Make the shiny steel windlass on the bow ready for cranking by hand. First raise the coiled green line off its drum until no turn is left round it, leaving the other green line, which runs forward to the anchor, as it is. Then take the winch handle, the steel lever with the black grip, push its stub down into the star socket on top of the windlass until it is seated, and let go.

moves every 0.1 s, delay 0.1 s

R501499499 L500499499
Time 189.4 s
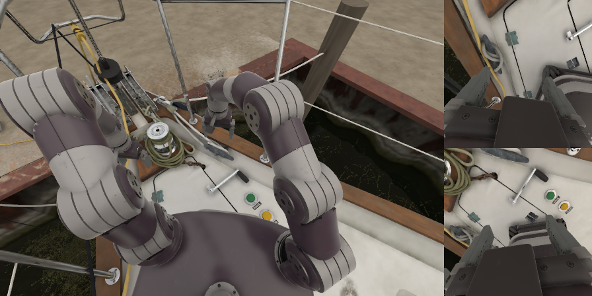C557 R501655366500600500599500489094e529565311 L420667336500600500599500489094e442553301

L500500501500501500500
L498506507502503501500
L496515517504508503500
L493526528506513504500
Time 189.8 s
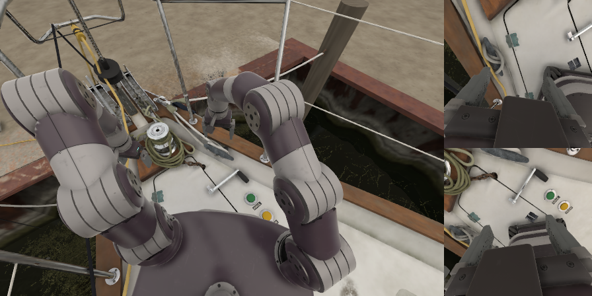C557 R502655365500600500599500489094e529565311 L419669338499600501599501486094e441554302

L491538539508518506500
L491549546510522508500
R500500500 L493557550512526510500
L497563550513528512500
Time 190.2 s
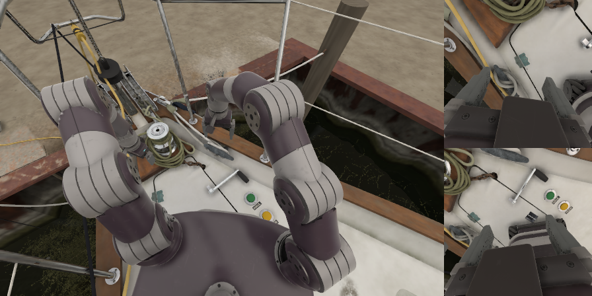C557 R502655366500600500599500489094e529565311 L415686355493599513591512460094e437566314

L502567546514529513500e496564537
Re499502501 L509567539514529514500e500569531
L513564530513528515500
L515558521512526515500
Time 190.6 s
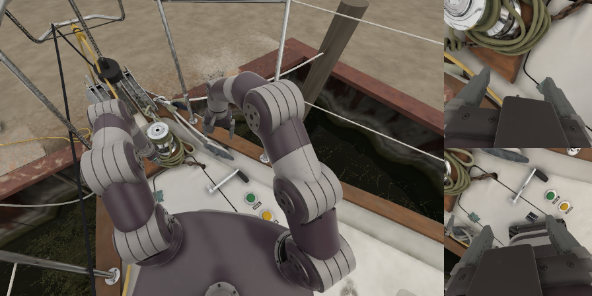C557 R501655366500600501599500489094e529565311 L416714373485593534564535432094e435591328

L516550513511522514500
L515539506509518512500
L513528501507513510500
L509517500505509506500
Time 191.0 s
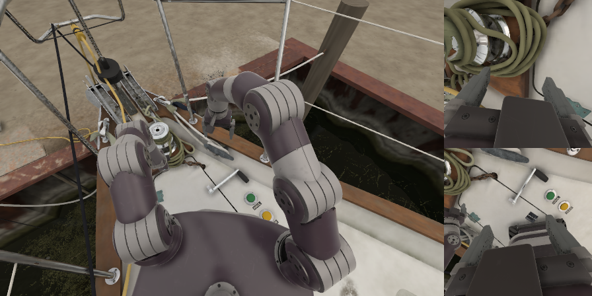C557 R502655365500600500599500489094e529565311 L422734378482584550534554423094e438615333

L505508500
L502501500501501501500
hold
hold
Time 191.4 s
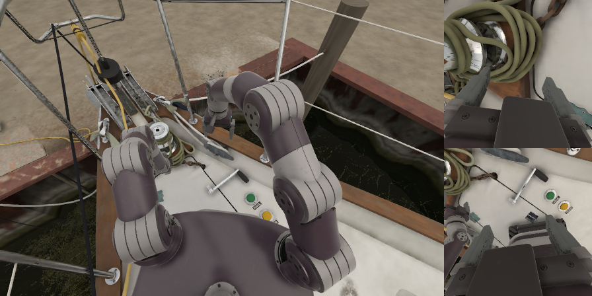C557 R502655365500600500599500489094e529565311 L424737378481582554527557423094e440621333

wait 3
L500498499
hold
hold
R501499500 L500500500
R502502505503497501500 L499505503
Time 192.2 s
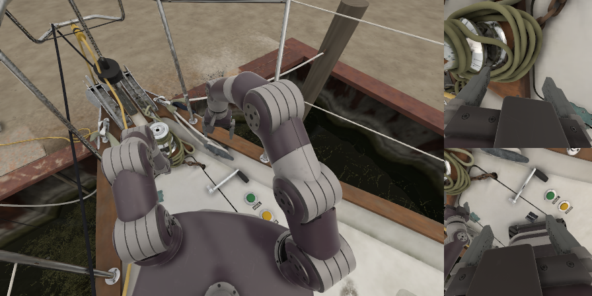C557 R501655366500600500599500489094e529565311 L424737378481582554528557423094e440621333

R504507511506493502500 L497512507
R506511517509490503500 L496520511
R507514521512488504500 L495525514
R507515524513486505500 L495528515
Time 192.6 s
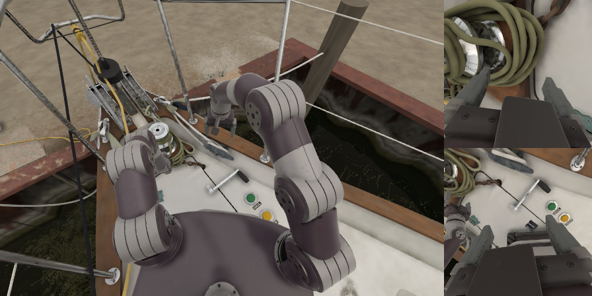C557 R503659371496599509600504500094e530565312 L422744381481582554528557423094e439627333

R507514524513486505500 L494527515
R508514524514486504500 L495523513
R508514524514486504500 L496518511
R507515523513485505500 L497515510
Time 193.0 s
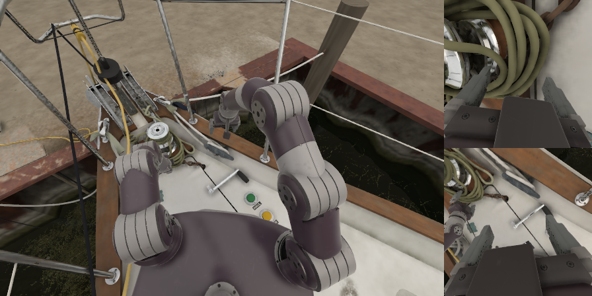C557 R506665381486596526597508521094e533567314 L420755387481582554528557423094e440641332

R506514523513486505500 L497513509
R507513524514486505500 L498510508
R507513524514486504500 L498507506500500500460
R508514523514486504500 L499503503500500501460
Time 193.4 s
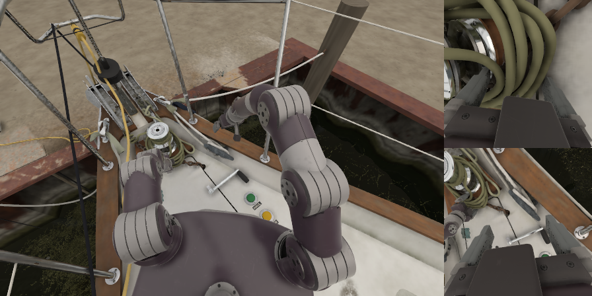C557 R508672391473588539590508543094e538573319 L419761391481582554528557423094e440650330

R507513523514486505500 L500500500501500501460
R506513523513486505500 L503505493499500499460
R505513522513486505500 L503507493498500498490
R504511519511488504500 L502507495496500498490
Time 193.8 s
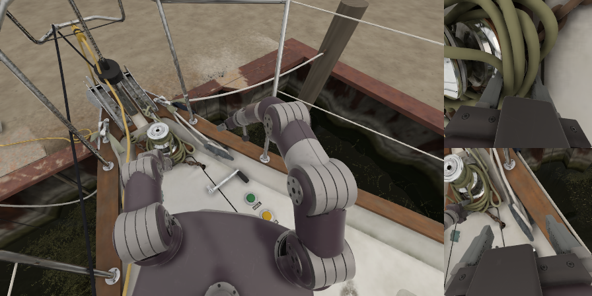C557 R511678402460578547579504561094e543586322 L418759393480580557526560425049e440651330

R504508514509492503500 L502508495496500498490
R502503508505496502500 L502508495497500498490
R500501503502498501500 L502508495497500498490
hold
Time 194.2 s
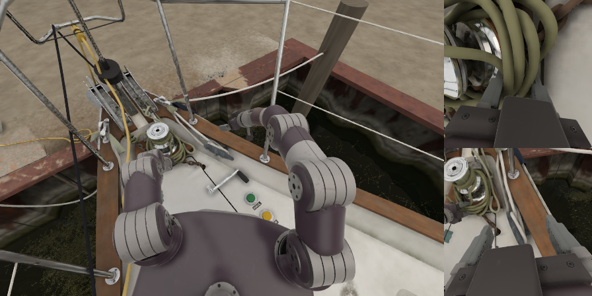C557 R512680407452572550572500569094e547596323 L417759393479580557526560425048e440651330

hold
hold
hold
hold
L502502496
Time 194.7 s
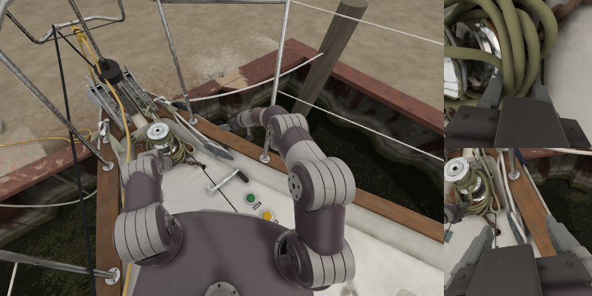C557 R511680407452572550572500569094e547597324 L418759393479580557526560425048e440651330

L502495496
L502486496497501499490
L501476497499501500490
L502465503503500501490
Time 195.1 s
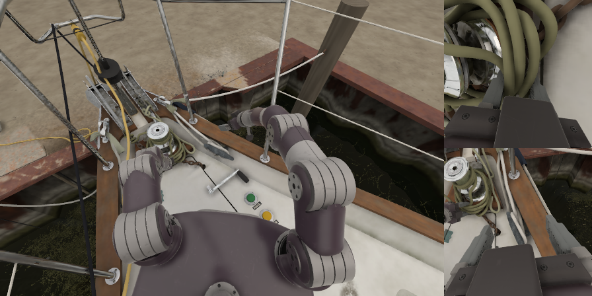C557 R512681406452572550572500569094e547597323 L418757391481581555528558423044e440647331

L503460508507499503490
L504455512511498505490
L505452513515497506490
L505452513516496505500
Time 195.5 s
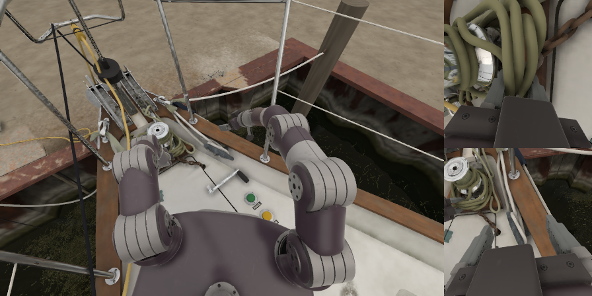C557 R512680406452572550572500569094e548596323 L420742394477576561527565429041e441633334

L505453512517495503500
L504454511517495501500
L503456511516495499490
L501458516514495497490
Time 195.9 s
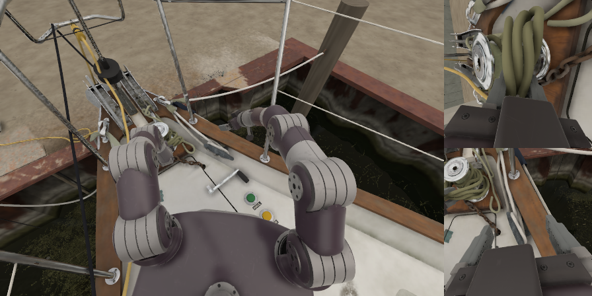C557 R512680406452572550572500569094e548596323 L422723399470560574528580447037e445622334

L500461522514494495490
L498466525513493492490
L495470526513492490490
L493473527513491488500
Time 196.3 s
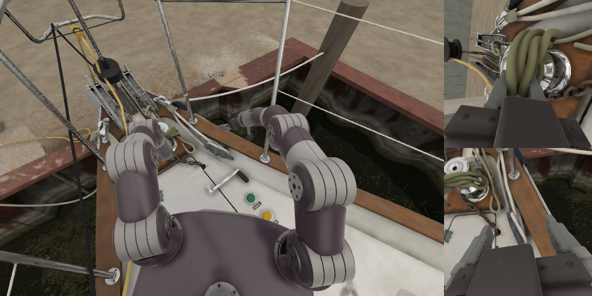C557 R512681406452572550572500569094e548596322 L422709407468549581538585463035e447615334

L492480526512491487500
L489481526512491486500
L488482526512491485500
L487483525512492485500
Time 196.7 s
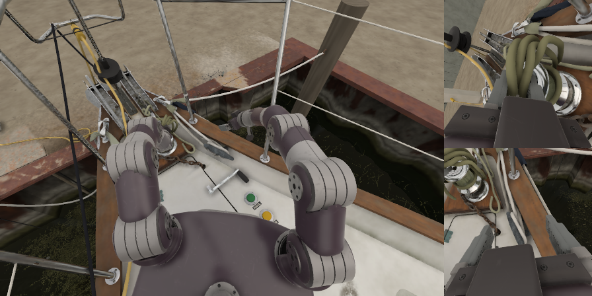C557 R512681406452572550572500569094e548596322 L418700418466542584556581482034e446615336

L485485523512492485500
L482489519511492484500
L480490515510492484500
L476492509510492484500
